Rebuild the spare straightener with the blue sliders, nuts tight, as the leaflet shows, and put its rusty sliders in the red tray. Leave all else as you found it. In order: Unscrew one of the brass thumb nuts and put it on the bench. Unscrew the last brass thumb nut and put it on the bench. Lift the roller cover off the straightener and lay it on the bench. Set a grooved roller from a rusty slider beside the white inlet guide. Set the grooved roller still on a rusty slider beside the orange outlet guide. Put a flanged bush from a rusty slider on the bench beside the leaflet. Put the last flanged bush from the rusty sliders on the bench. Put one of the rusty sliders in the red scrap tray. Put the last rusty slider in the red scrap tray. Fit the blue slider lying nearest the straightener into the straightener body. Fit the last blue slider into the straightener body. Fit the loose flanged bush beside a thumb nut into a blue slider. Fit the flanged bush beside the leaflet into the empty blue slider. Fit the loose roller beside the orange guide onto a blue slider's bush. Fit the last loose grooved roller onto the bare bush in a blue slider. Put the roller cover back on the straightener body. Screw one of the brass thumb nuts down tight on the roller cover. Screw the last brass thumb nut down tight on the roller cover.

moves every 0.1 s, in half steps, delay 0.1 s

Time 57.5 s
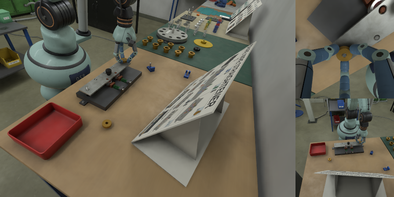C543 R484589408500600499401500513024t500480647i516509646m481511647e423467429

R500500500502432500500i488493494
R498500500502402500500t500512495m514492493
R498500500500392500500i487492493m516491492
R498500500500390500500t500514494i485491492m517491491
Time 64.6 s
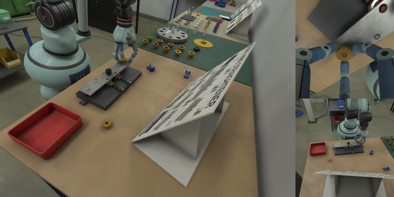C543 R484589408500600500401500513033t500476647i522512646m478512647e423467429

Rt500506500i496498500m505497500
Rt500501499i496498500
Rt500500499i496498500m500500499
Rt500505498i497498499m504497498
Rt500512496i491495495m511494495
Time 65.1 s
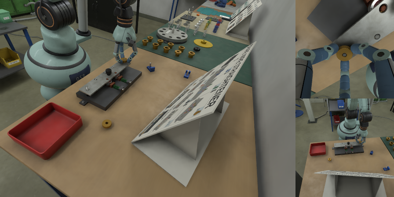C543 R484589408500600500401500513027t500478647i518510647m481511647e423467429

Rt500514495i488493493m514492493
hold
R498500500500492500500m513491494
R498500500500454500500
R498500500502412500500t500513495i488493494m514491493
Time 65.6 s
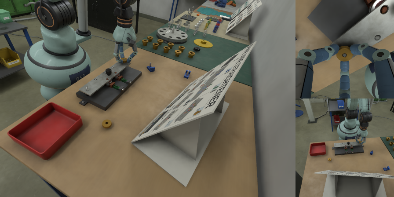C543 R484589408500600500400500506024t500480647i516510646m482510646e423467429

R498500500502392500500t500514494i487491493m516491492
R498500500500388500500t500516493i485490492m518491491
R498500500500388500500i485490491m519490490
R498500500500388500500
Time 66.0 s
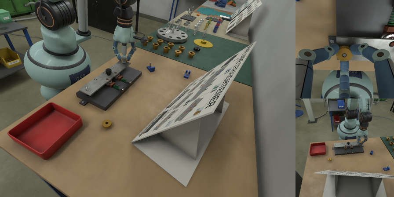C543 R484589408500600500426500433023t500480647i516510646m482510646e423467429

R498500500502390500500
R498498500502388500500
R498500500500388500500
R498500500500390498500
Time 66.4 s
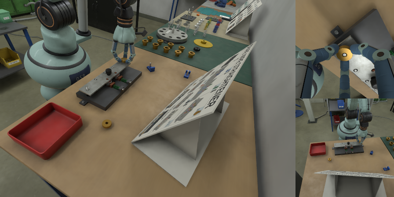C543 R484589408500600500500500400023t500480647i517509646m483510646e423467429

R498498500500390500500
R498500498500388500500
R498500498502388500500
R498498498502388500500
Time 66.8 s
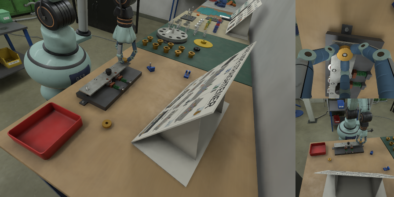C543 R484589408500600500574500433023t500481647i517510646m483510646e422467429

R500500498500390500500
R500500498500388500500i483489491m516488491
R500498500500388500500
R500500498500390498500
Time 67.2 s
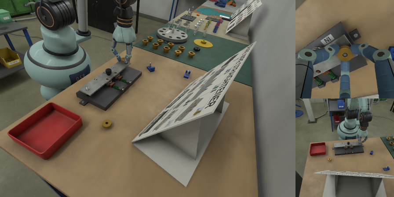C543 R484589408500600500599500511023t500481647i517510646m483511646e423467429

R500500498502390498500
R500498500500390500500
R500500498500390500500
R500500500500390500500
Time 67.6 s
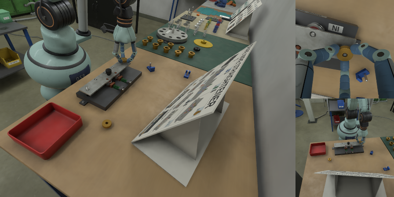C543 R484589408500600500559500581023t500481647i517510646m483510647e422467429

R500498500500390500500
R500500500500388500500
R500500500502390500500m518489490
R500498500502390500500
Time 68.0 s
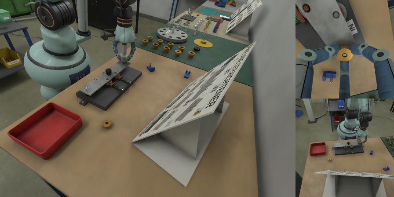C543 R484589408500600500479500598023t500481647i516510646m482510647e422467429

R500500500500390498500
R500500500500398498500
R500498500500436500500
R500500500500478500500
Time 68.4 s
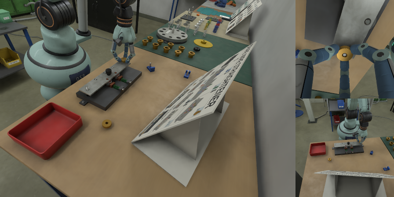C543 R484589408500600500417500556023t500481647i516510646m482510647e422467429

R498500500500496500500t500513494i487490492m516491492
Rt500512495i489491494m514492493
Rt500509497i492494496m510494496
Rt500503499i497498499m504498499
R500500500500502500500t500499500i501501500m499500500
